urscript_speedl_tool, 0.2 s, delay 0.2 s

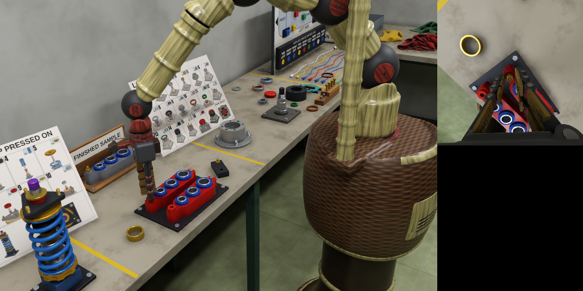R -241 719 1056, 0 100 0, -35 0 94, 23. Base. Camera 799, -2 48 88, 100 5 0

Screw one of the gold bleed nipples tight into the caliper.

speedl(in_tool([0.000, 0.005, 0.003, -0.03, 0.02, -1.83]), a=5)
rq_move(211)
set_base([0.000, 0.000, 0.00])
